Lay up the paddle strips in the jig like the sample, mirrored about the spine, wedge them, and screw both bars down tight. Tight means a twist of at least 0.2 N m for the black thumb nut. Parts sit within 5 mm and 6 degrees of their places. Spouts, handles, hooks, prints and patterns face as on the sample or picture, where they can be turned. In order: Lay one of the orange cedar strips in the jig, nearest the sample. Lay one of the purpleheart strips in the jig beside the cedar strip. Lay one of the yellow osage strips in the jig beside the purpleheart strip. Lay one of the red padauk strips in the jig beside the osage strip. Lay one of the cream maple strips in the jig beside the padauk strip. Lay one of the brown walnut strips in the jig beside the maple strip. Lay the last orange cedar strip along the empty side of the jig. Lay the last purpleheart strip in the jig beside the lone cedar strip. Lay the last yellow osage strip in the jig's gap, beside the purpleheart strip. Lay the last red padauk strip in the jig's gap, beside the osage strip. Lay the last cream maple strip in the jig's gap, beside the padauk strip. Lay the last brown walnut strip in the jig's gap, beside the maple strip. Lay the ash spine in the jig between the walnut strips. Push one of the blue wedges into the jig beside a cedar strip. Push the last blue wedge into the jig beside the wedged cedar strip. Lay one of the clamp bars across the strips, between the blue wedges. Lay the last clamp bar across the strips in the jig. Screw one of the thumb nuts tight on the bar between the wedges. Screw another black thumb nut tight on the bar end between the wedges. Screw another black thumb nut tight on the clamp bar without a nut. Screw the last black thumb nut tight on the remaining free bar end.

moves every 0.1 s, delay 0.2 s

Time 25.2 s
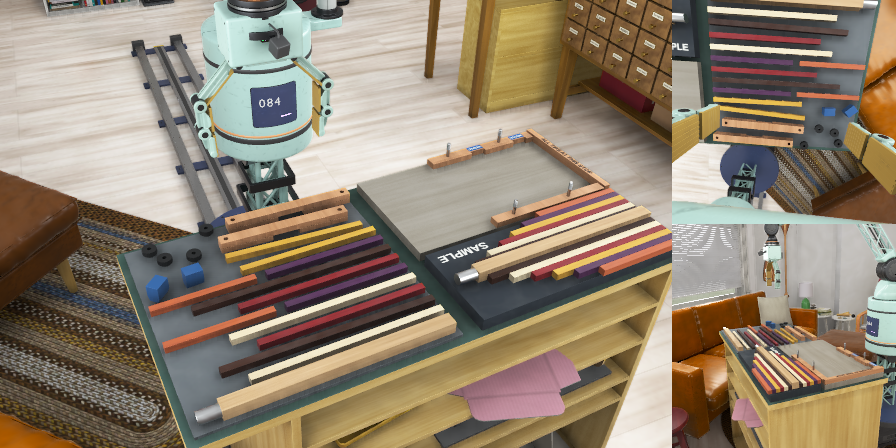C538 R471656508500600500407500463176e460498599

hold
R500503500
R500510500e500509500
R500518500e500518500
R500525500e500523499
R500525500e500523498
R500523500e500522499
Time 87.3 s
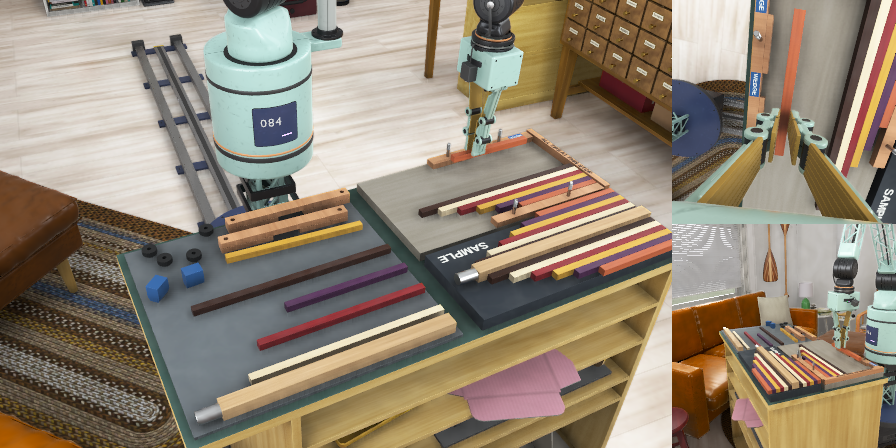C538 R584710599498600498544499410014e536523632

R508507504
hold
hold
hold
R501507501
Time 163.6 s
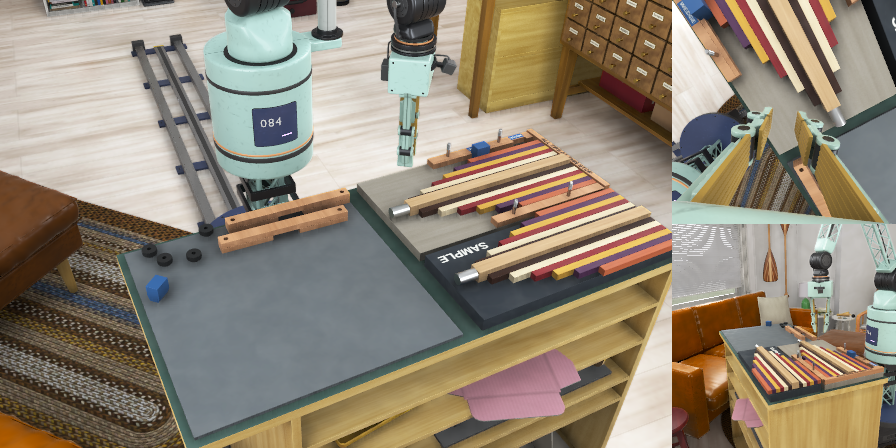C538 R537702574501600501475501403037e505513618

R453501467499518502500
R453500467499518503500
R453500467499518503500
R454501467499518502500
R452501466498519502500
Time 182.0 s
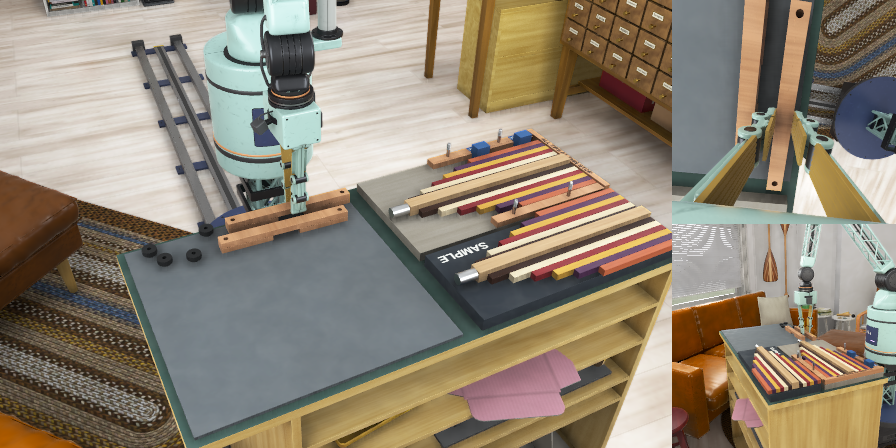C538 R478722557500600500459500591025e472523588

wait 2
R501488500
R503475501500498500500
R512462505500492500500
R524459507500486500500
R537465511501483501500
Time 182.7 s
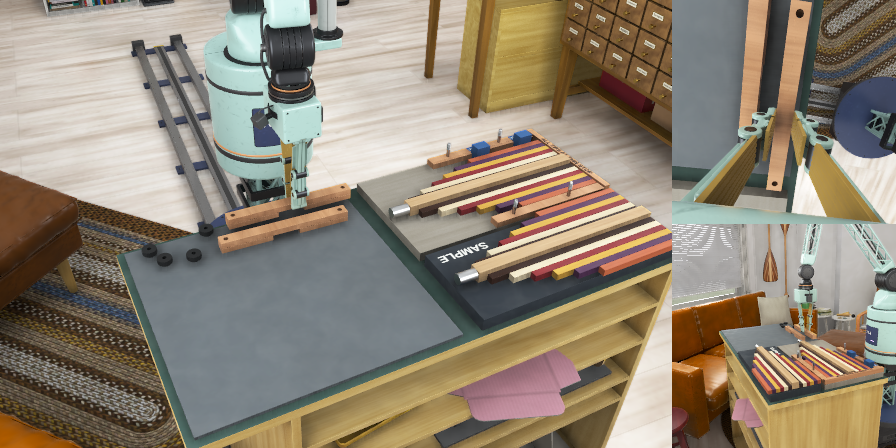C538 R479716558500600500458500591025e471519592

R547476513501482500500
R553488514501483499500
R554494516501483499500
R554498516501482498500
R554500516501482498500
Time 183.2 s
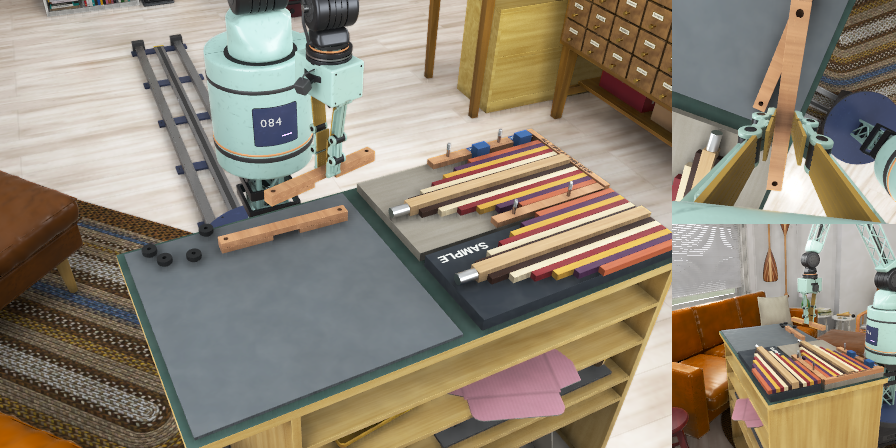C538 R499701563498600499434499575025e481510611

R555501516501483498500
R555501517502483498500
R554501517501482498500
R555501516501482497500
R555501516501483497500
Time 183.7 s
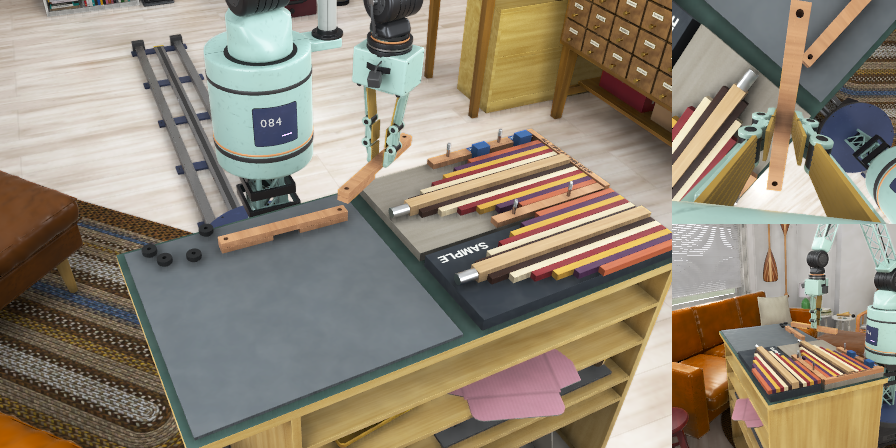C538 R528700571497600499413498550025e499511617

R554501516502483498500
R555501516501482498500
R555501516501482498500
R555501517501483498500
R555501516501483498500
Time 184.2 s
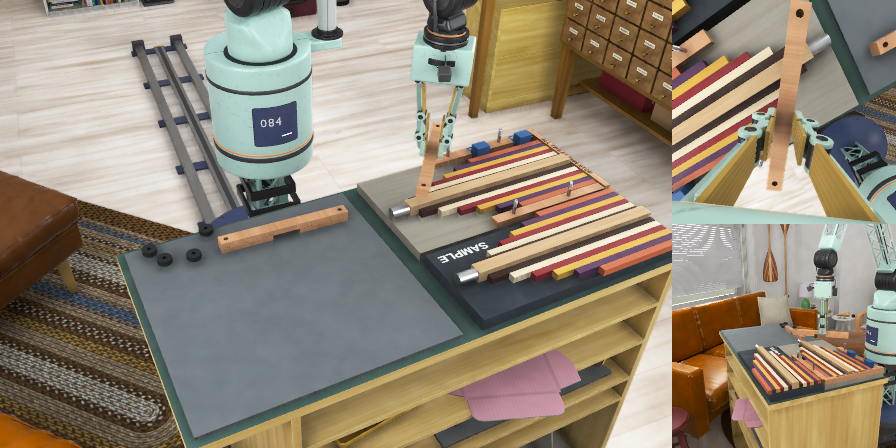C538 R556700579498600499402498519025e515515624

R555502516501482498500
R555501516501482498500
R555501516501483498500
R555501516501483498500
R554502516501483498500
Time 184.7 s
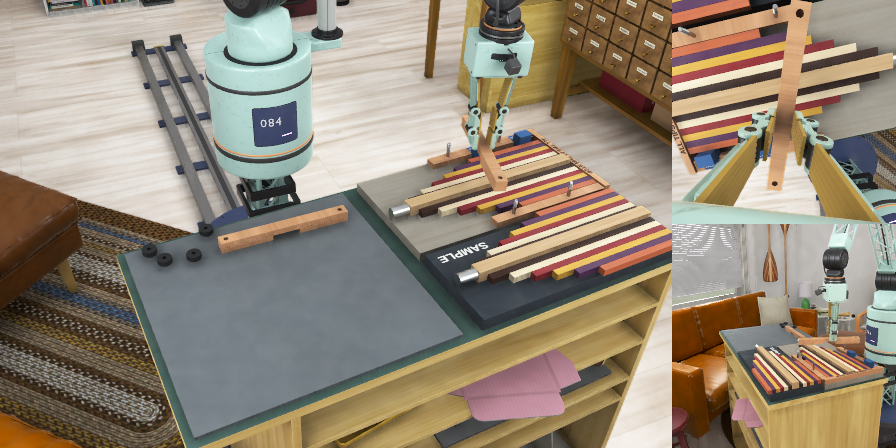C538 R585700588498600499401498487025e531521630

R550503515500484498500
R536506510500488498500
R521509506500492497500
R508508502
hold
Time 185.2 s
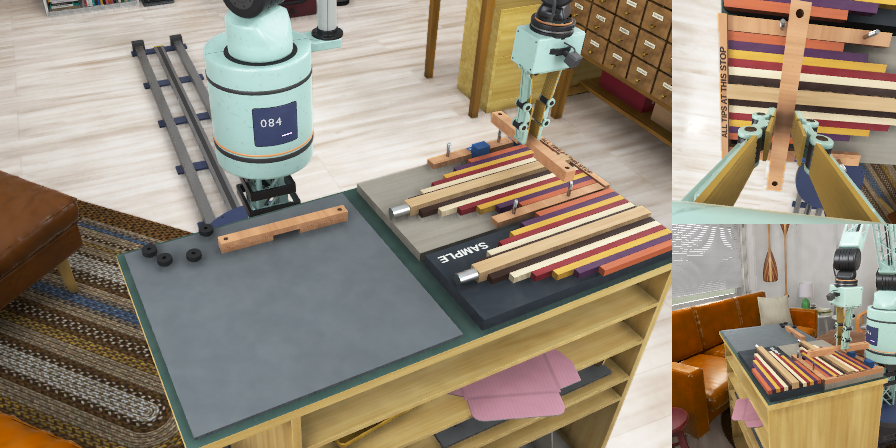C538 R611701595497600499409497459025e545528635

hold
hold
R500506500
R500511500
R501513500
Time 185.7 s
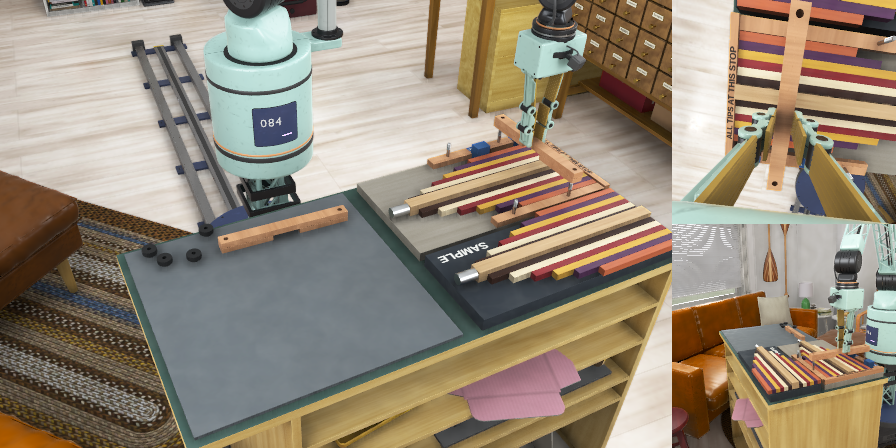C538 R613703596500600499410500456025e546529634

R500512500
R500512500
R500513500
R500513500
R500511500
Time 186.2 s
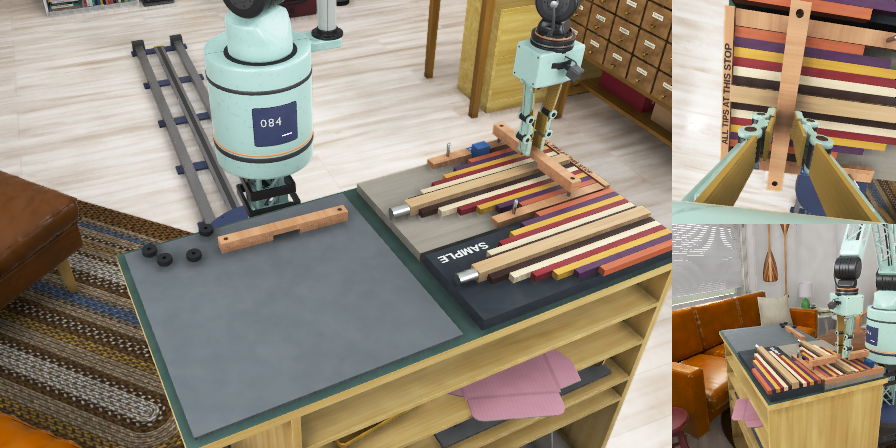C538 R613709596500600499410500456025e549533632

R500506500
hold
hold
R499501500500500500512
hold
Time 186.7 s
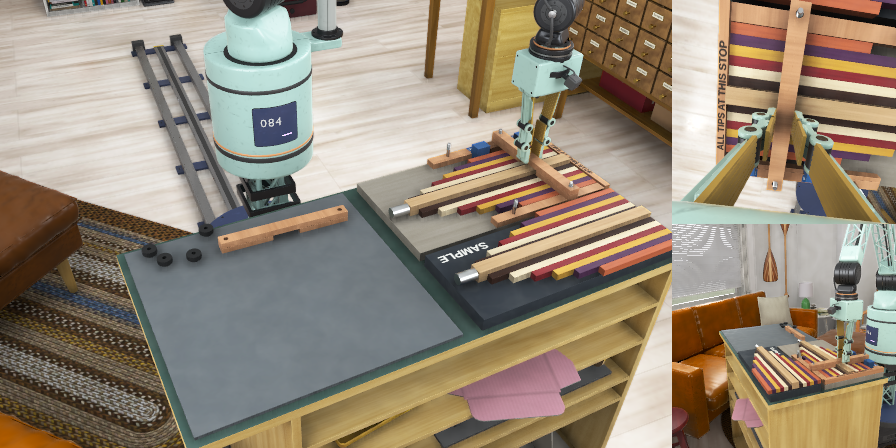C538 R613714596500600499410500456025e551535631

hold
hold
hold
hold
R499489499
R496479498500499500500
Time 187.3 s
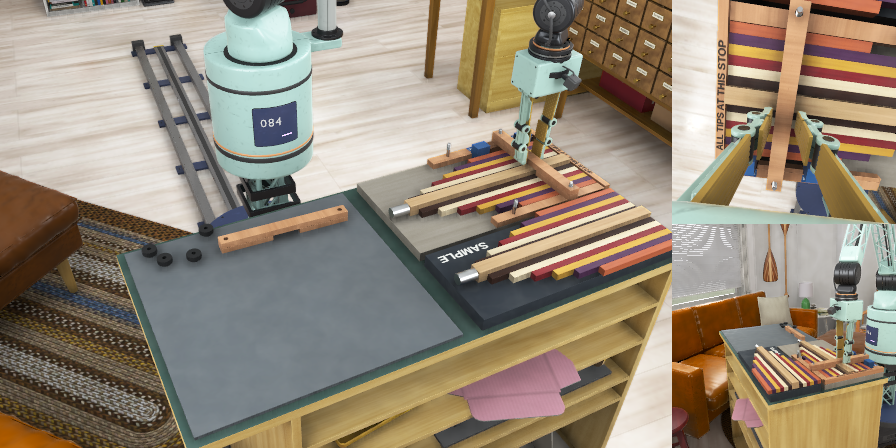C538 R613714596500600500410500456037e551535631

R481478492500494500500
R465487485501489500500
R454494480501486500500
R450498480500485501500
R449500479500485501500
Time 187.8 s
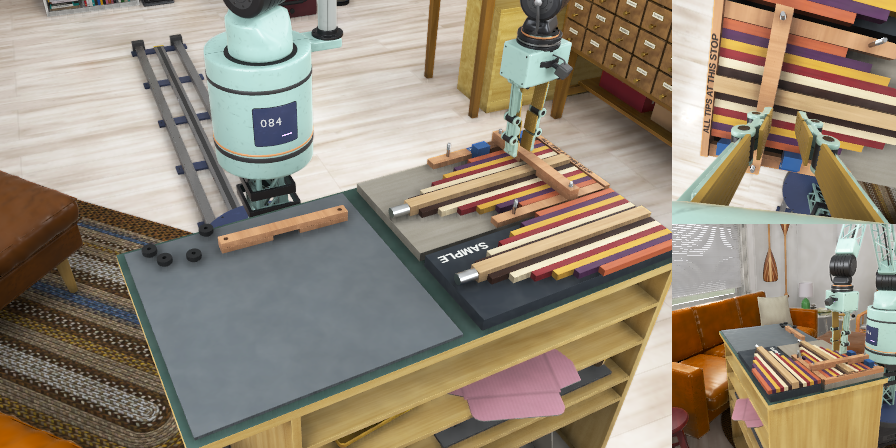C538 R603706591501600500415500447037e543529631

R448500478500485501500
R448500478500485502500
R448500479500485502500
R448500479500485502500
R448500478499484502500
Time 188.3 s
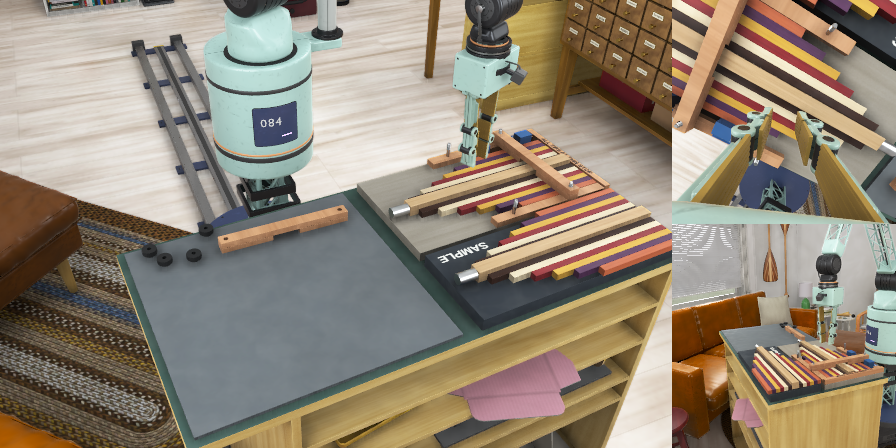C538 R575706580501600500434501425037e528522623

R449500478499484502500
R449500479500485502500
R448500478500485502500
R449500478499485502500
R449500479499485502500
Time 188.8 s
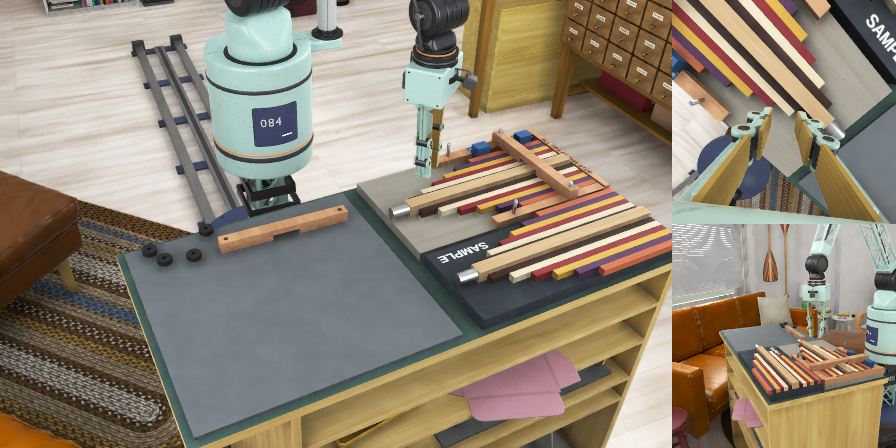C538 R547706569502600501458502409037e512518614

R448500479499485502500
R448501478499484502500
R448501478499485502500
R448500478499485503500
R449500478499485503500
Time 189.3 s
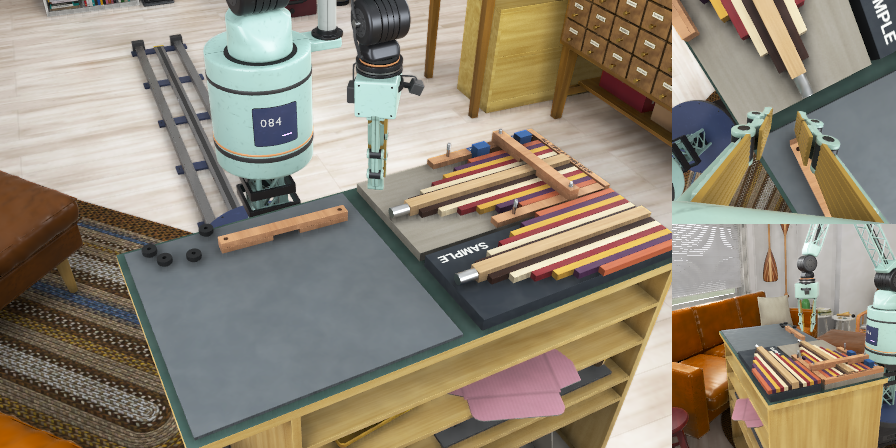C538 R520706558502600501486501401037e495516606

R449500478499485502500
R448501478499484502500
R448500478499484502500
R449501478499485503500
R449506478499485503500
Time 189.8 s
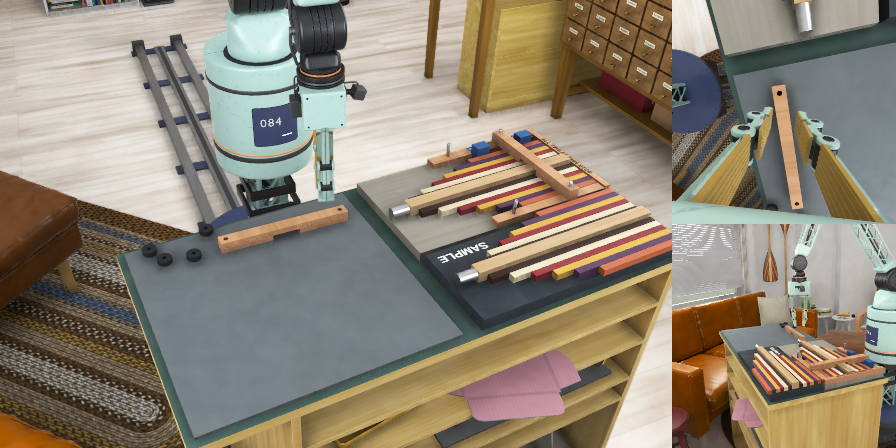C538 R492706547502600501515500401037e477516599

R455512480499486502500
R470519487499489502500
R486520494499493502500
R496515498
R499505498499499502500
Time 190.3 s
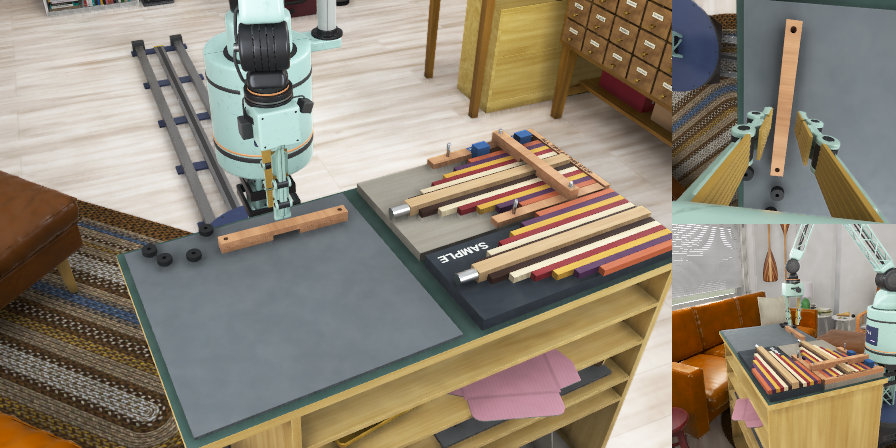C538 R470711538502600501539500408037e463520590

hold
hold
R500510500
R500518501
R500520501500500501500
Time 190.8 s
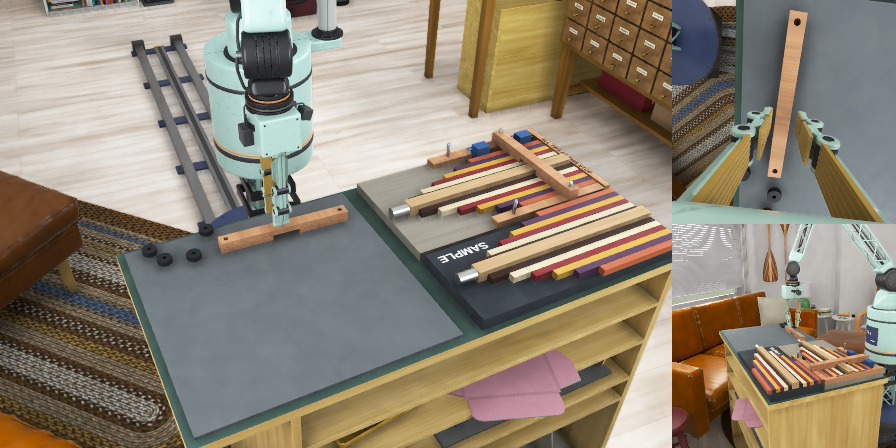C538 R470714538500600500540500409037e463522587

R500514501499500501479
R500508500
R500504499
hold
hold
